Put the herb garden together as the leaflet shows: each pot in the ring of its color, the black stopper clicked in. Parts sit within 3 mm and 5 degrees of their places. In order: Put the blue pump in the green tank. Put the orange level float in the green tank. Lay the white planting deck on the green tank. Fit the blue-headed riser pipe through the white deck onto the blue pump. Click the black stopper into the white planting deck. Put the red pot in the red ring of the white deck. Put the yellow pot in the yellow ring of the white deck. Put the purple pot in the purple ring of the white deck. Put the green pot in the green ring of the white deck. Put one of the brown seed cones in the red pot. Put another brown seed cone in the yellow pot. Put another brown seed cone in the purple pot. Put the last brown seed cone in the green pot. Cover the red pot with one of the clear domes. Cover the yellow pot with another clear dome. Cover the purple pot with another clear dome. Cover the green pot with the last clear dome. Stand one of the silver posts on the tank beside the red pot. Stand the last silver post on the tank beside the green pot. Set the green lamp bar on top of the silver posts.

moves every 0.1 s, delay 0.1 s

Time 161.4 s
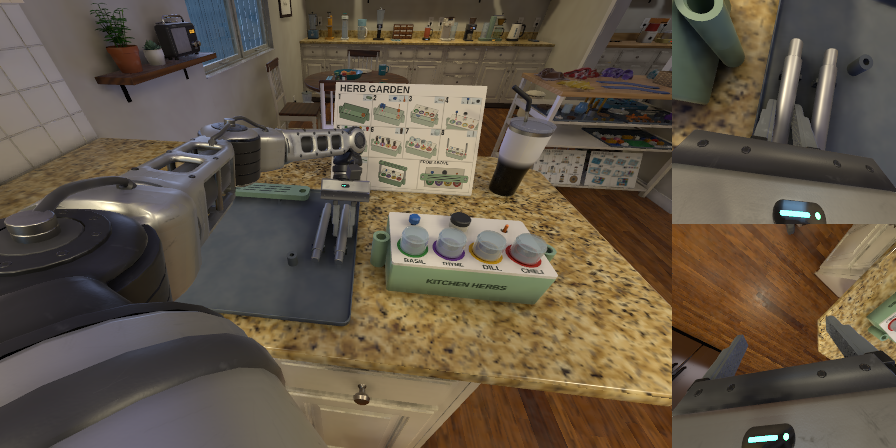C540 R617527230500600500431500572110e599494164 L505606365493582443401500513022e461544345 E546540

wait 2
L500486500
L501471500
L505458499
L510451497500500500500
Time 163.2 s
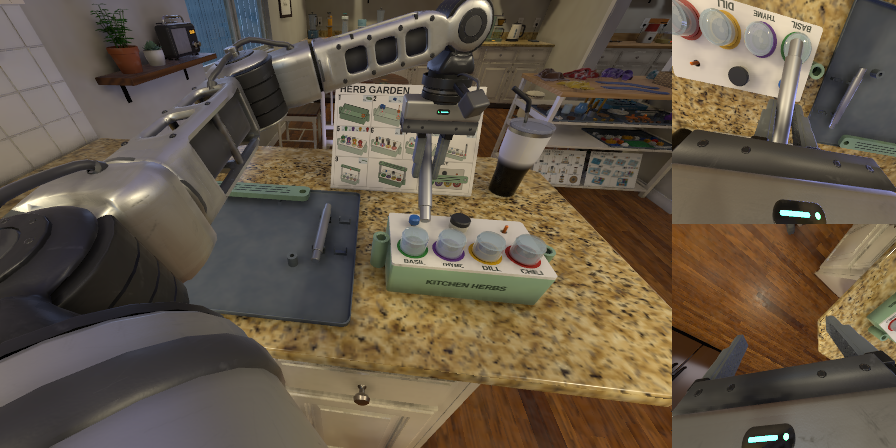C540 R617527230500600500431500572110e599494164 L544559355500600501401500512022e474521344 E546540

L541487490519500497500
L540490490519500497500
L540492491519500497500
L540493491519500498500
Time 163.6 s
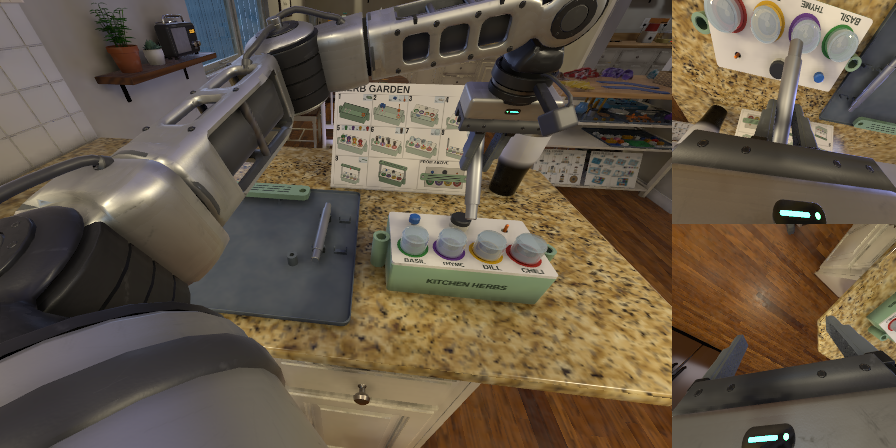C540 R617527230500600500431500572110e599494164 L562553351503595529401500512022e489515339 E546540

L540495490519500498500
L540496490519500497500e536492476
L537498490519500497500
L534500491519500497500
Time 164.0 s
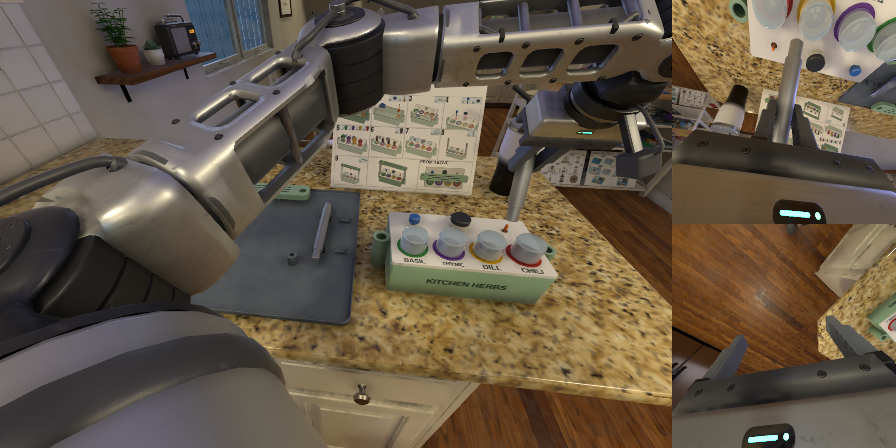C540 R617527230500600500431500572110e599494164 L579551347506583555401500512022e505511330 E546540

L531503493519500498500
L529506493518500498500
L528514492514500498500
L526522492509501499500
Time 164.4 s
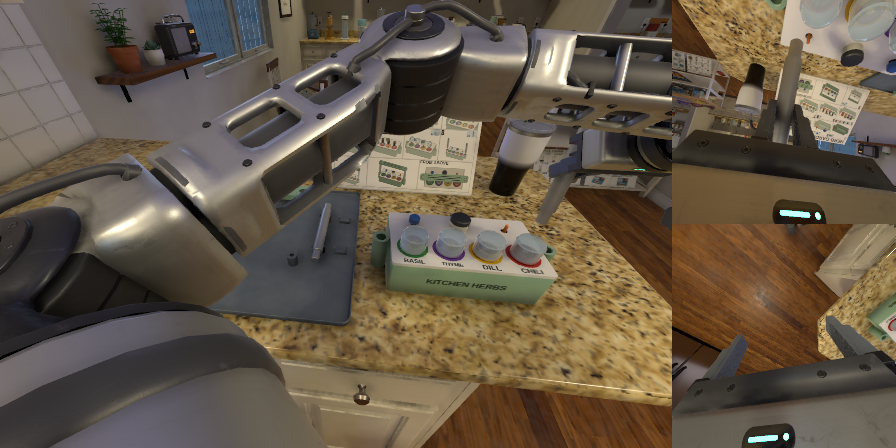C540 R617527230500600500431500572110e599494164 L593552343509564576401500511022e518513318 E546540

L518527494
L509527497
L503517499
hold
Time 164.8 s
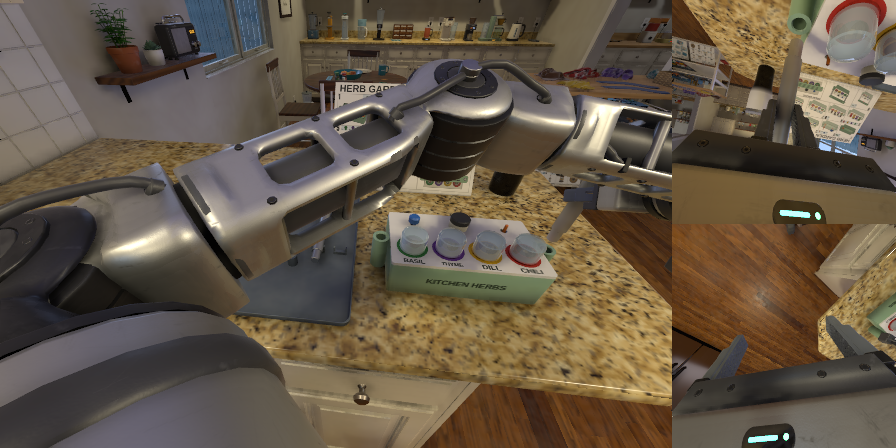C540 R617527230500600500431500572110e599494164 L601562341510558581401500512022e526522311 E546540

hold
hold
L500507500501500500500
L501514500e503505497
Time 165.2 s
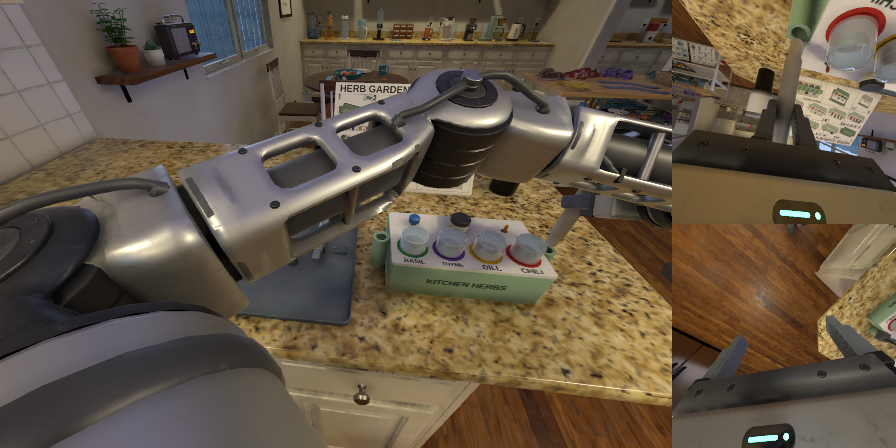C540 R617527230500600500431500572110e599494164 L602564340510558581401500512022e526522311 E546540

L501517500
L500515500
L500516500
L500511500
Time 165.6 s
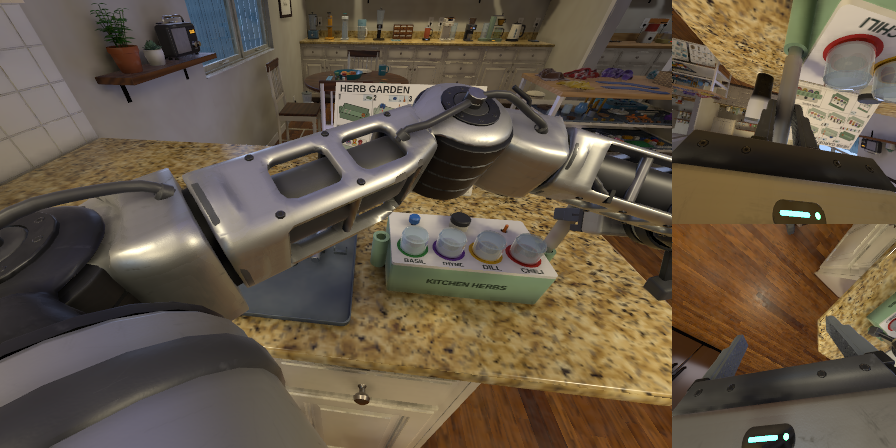C540 R617527230500600500431500572110e599494164 L602571340510557581401500512022e527525310 E546540

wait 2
L500500500
hold
L500500500500500500513
hold
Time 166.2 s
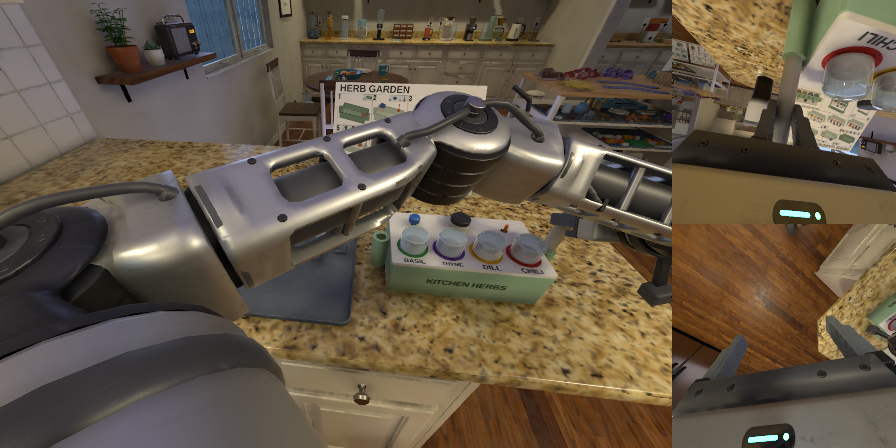C540 R617527230500600500431500572110e599494164 L602573340510557581401500512022e527527310 E546540

hold
hold
hold
hold
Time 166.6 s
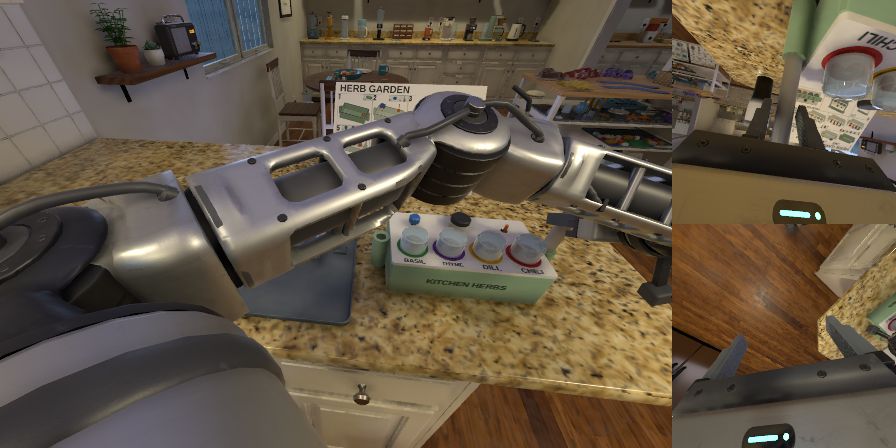C540 R617527230500600500431500572110e599494164 L602573340510557581401500512035e527527310 E546540

L499493490
L496486479
L490482473498500500500
L484482475495499501500
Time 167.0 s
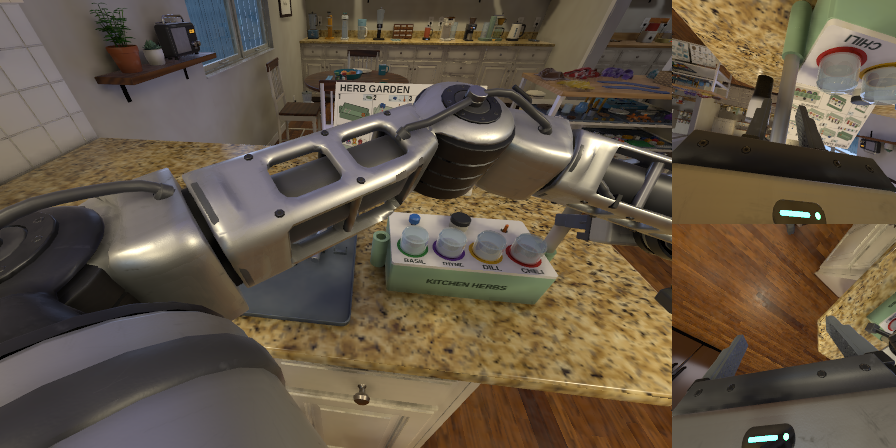C540 R617527230500600500431500572110e599494164 L600569334510557581401500512035e527525310 E546540

L481489483489499501500e489485513
L479497491484500502500
L475502498482500502500
L472504501481500503500
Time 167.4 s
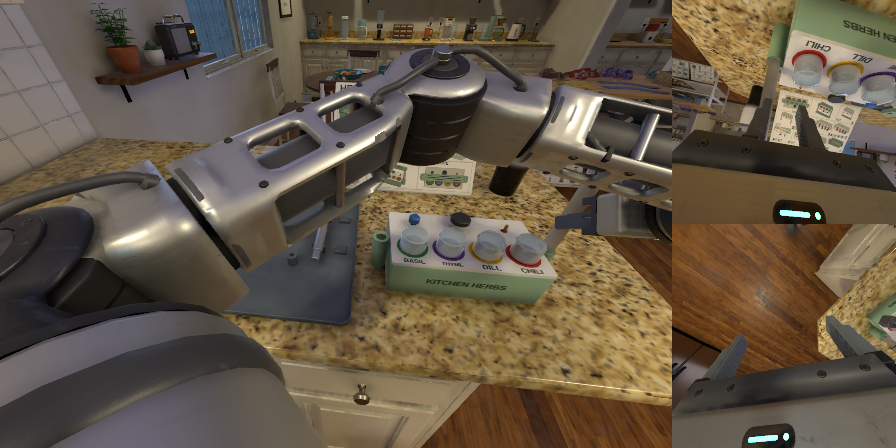C540 R617527230500600500431500572110e599494164 L592565328509571570401500512035e522519316 E546540

L467505504481500503500
L463506507481499502500
L461507511481499502500
L459508513481500503500e458506528
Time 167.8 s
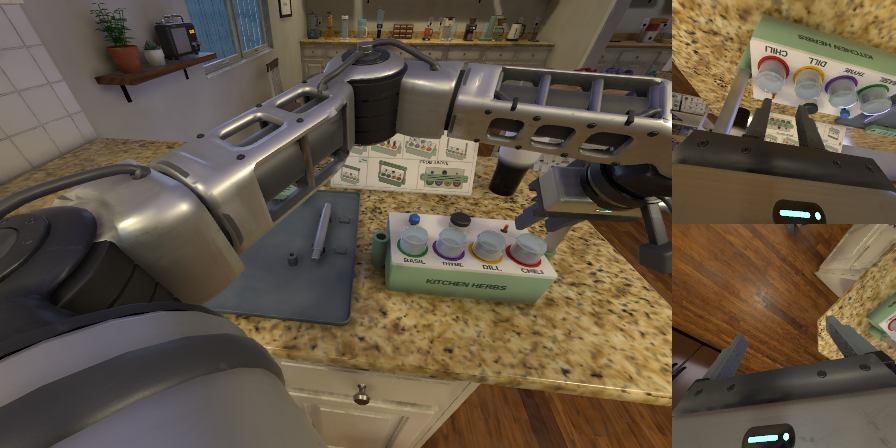C540 R617527230500600500431500572110e599494164 L577567330506588547401501512035e509520329 E546540

L457508516481500503500e456507525
L454508518482500502500e451510523
L452509520482500502500e450512519
L452509520482500503503e450511514
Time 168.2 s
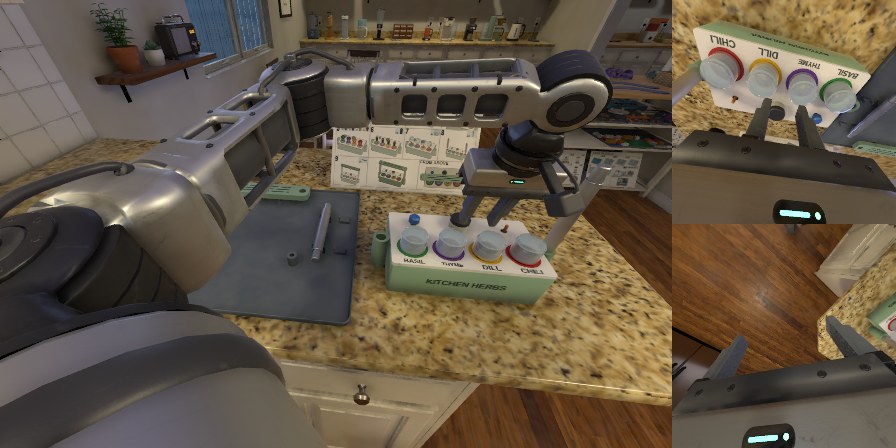C540 R617527230500600500431500572110e599494164 L558571337503598522401501512035e489524341 E546540

L453508521483500503500
L453508521483499503500
L452508521482499502500
L452508520483500502500
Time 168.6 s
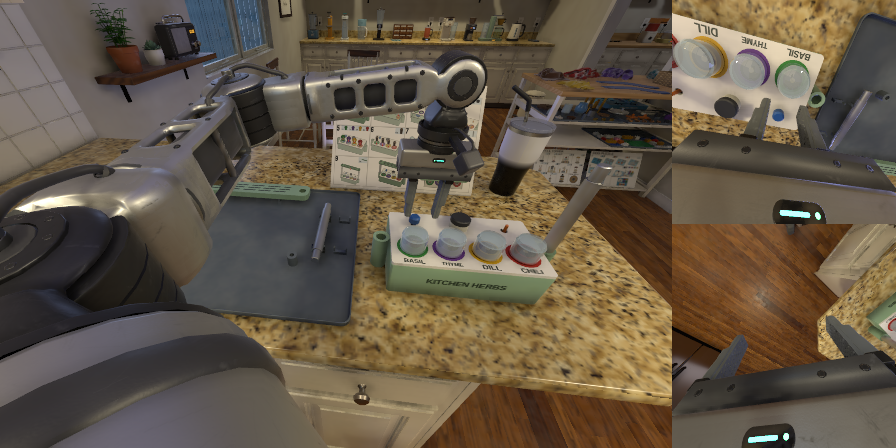C540 R617527230500600500431500572110e599494164 L537574346500600495401500512038e468528345 E546540

L452507520483500503500
L452507521483500503500
L453508521482500502500
L455508519482500502500e483503497
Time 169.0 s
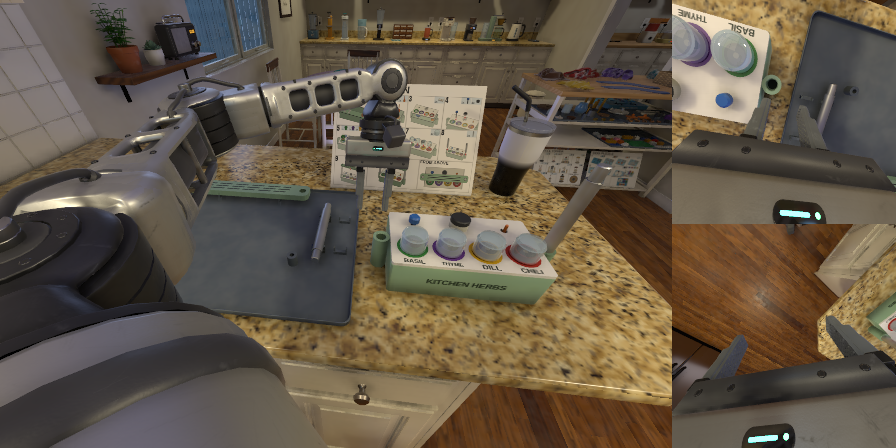C540 R617527230500600500431500572110e599494164 L516578355496595469401500512038e453533345 E546540

L459510517483500503500
L464514515484500503500
L469523514488500502500
L473529513493500501500
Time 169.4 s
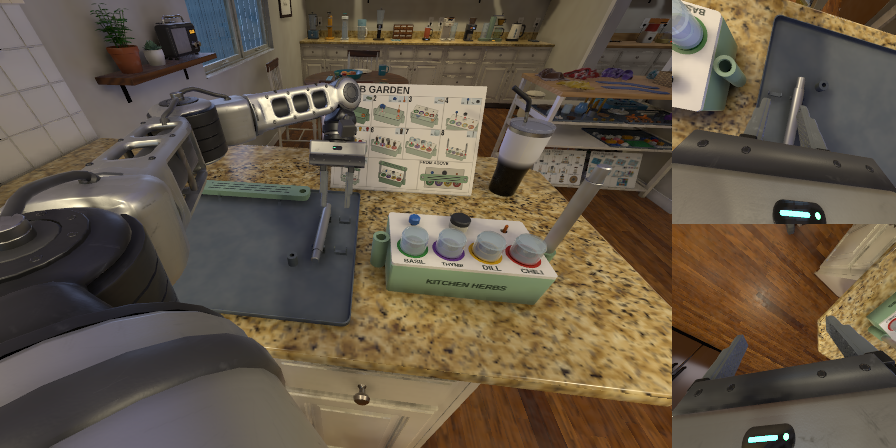C540 R617527230500600500431500572110e599494164 L499583363494584446401500511038e449535344 E546540

L482530508
L492527504
L497516502
hold
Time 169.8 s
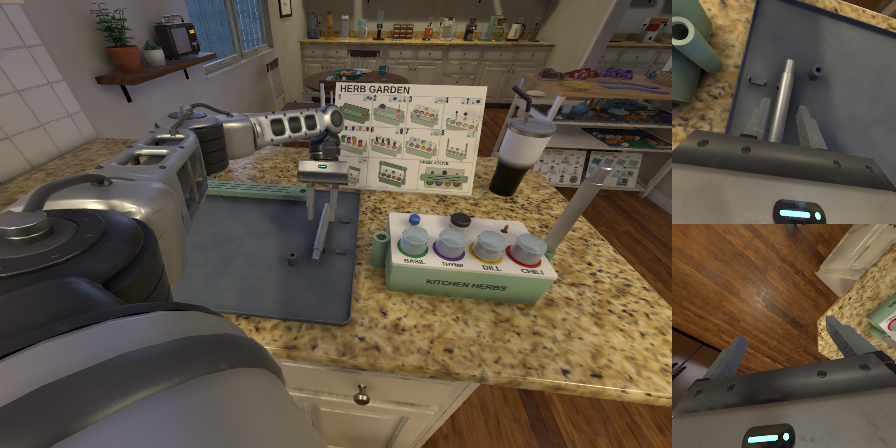C540 R617527230500600500431500572110e599494164 L492595366493582443401500512038e449540344 E546540

L500500500
hold
L501501500
L501510500
L501519501500501500500
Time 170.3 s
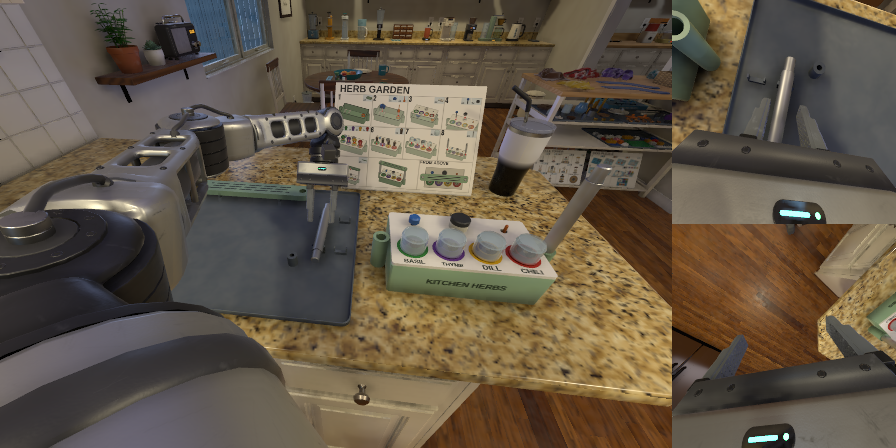C540 R617527230500600500431500572110e599494164 L492596366493582443401500511038e449540344 E546540

L501523501
L501521500
L500513500500500500500
hold
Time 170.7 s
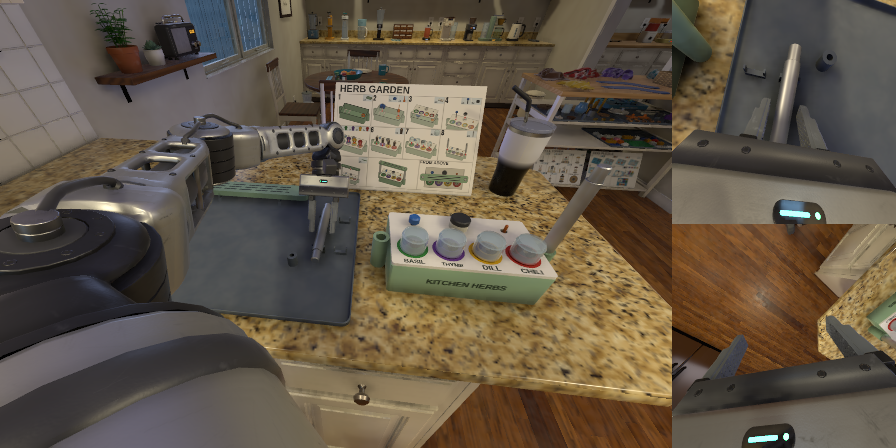C540 R617527230500600500431500572110e599494164 L493604366493582443401500512038e451544344 E546540

hold
L500500500500500500473
hold
hold
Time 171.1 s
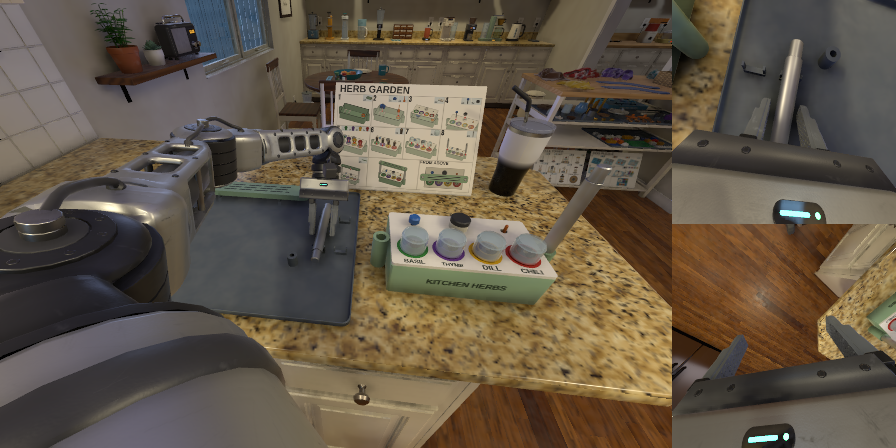C540 R617527230500600500431500572110e599494164 L493606366493582443401500512036e452544344 E546540

hold
hold
hold
L501487499
L502475498501500500500
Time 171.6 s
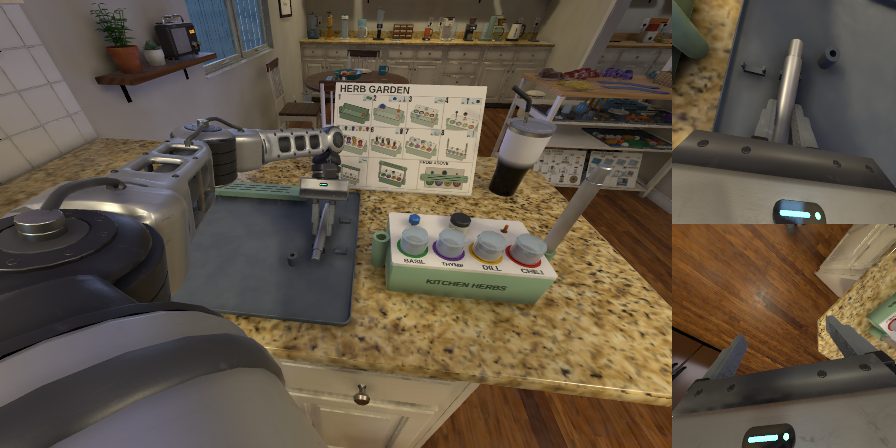C540 R617527230500600500431500572110e599494164 L493605366493582443401500512022e452544344 E546540

L506472496504500499500e489484500
L510476493507500499500e486485498
L511481493512500499500
L510486496516500498500
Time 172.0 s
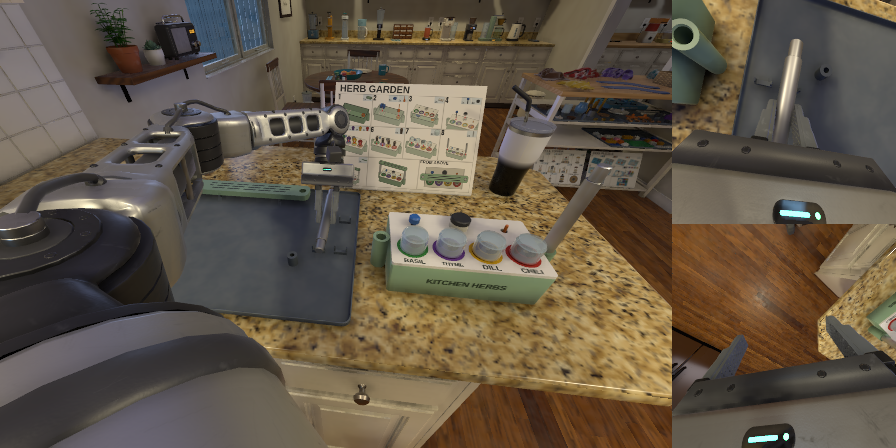C540 R617527230500600500431500572110e599494164 L496594364494587450401500512022e447539343 E546540

L509488497517500497500
L510487496518500498500
L511486495518500498500
L512485495517500497500
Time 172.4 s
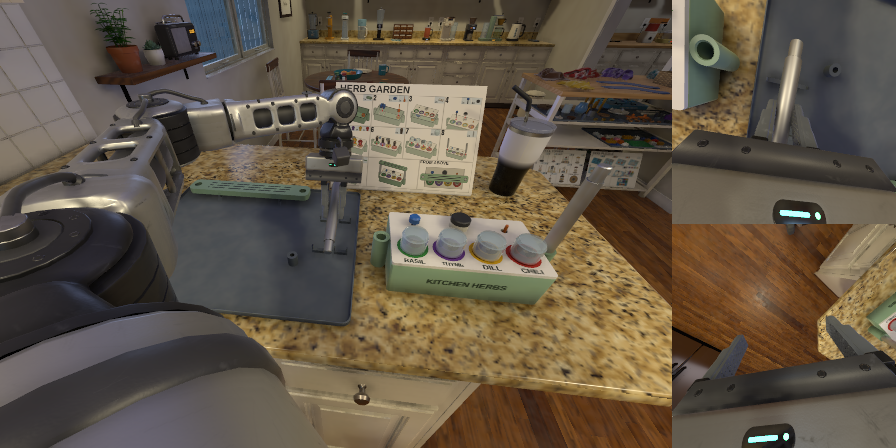C540 R617527230500600500431500572110e599494164 L500588362496597475401499513022e440535341 E546540

L512484495517500497500
L512483494518500498500
L513482494518500498500
L513482494518500498500
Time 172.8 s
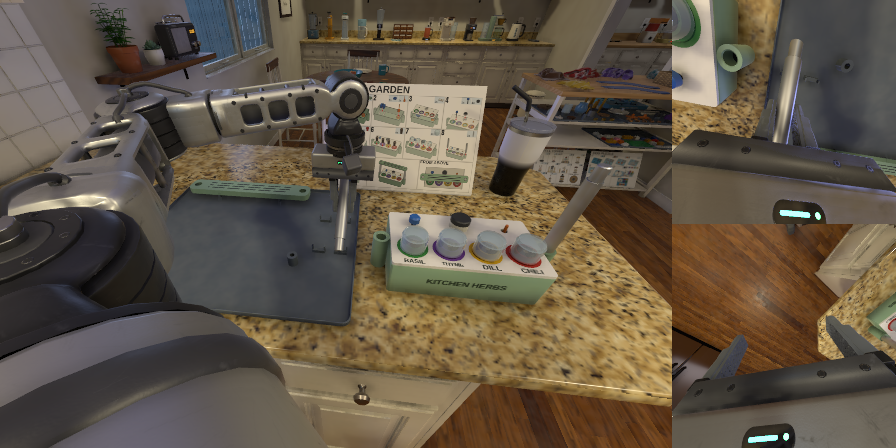C540 R617527230500600500431500572110e599494164 L505581360500600502401500512022e436533340 E546540

L513482494517500498500
L513482493517500498500
L513482493518500498500
L513481494518500498500
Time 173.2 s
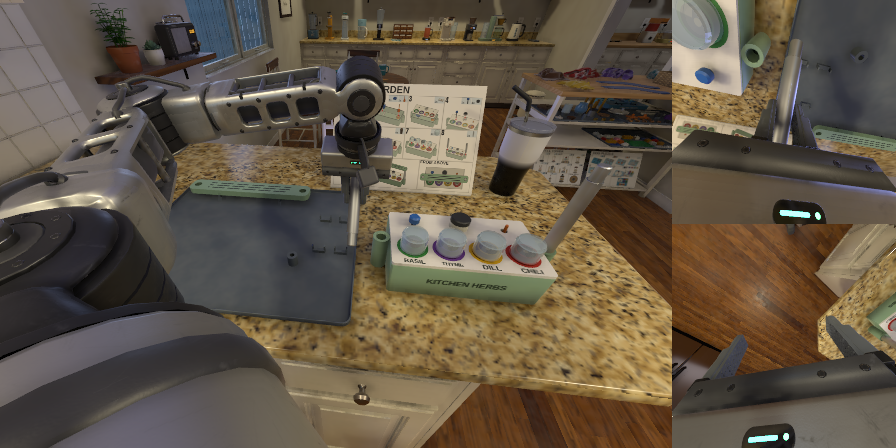C540 R617527230500600500431500572110e599494164 L511573357503596529401500512022e437531341 E546540

L513481494518500498500
L512482494518500498500
L511484494518500498500e517493504
L511485495518500498500
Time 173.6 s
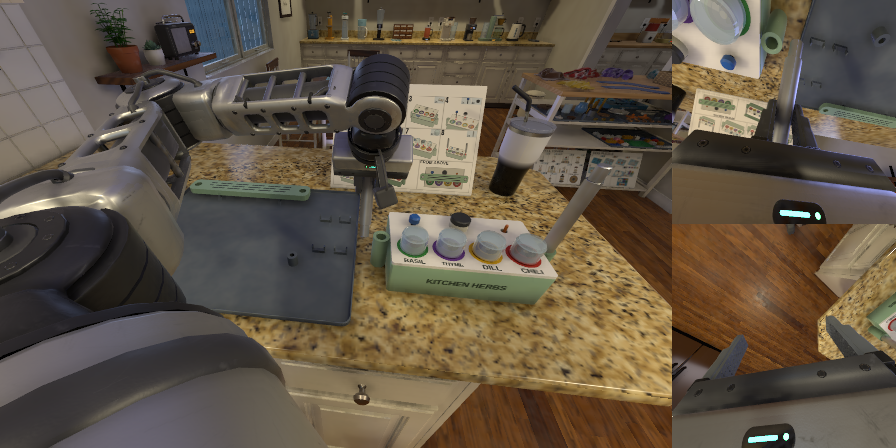C540 R617527230500600500431500572110e599494164 L516565354507584554401500512022e443530342 E546540

L510487495518500498500
L509489495518500498500
L509491495517500498500
L509495494515500499500
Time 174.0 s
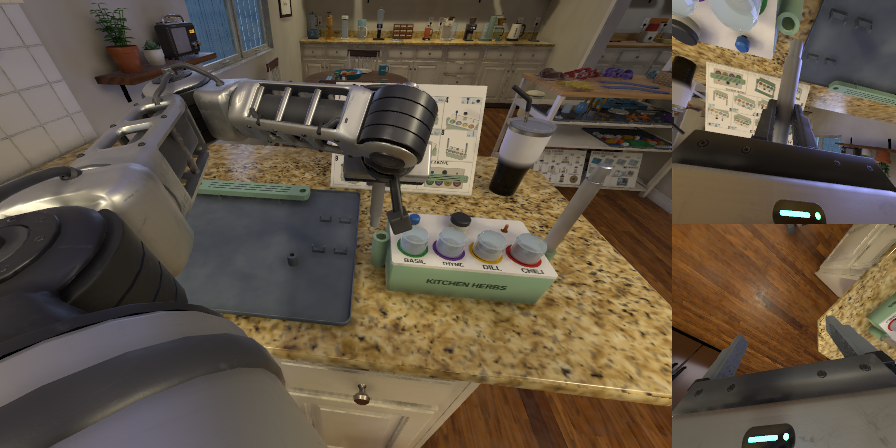C540 R617527230500600500431500572110e599494164 L521560352509566575401500512022e451528344 E546540

L509507494509500499500e519498502
L507517494e513497501
L503513497e506497500
L501504499e504500499
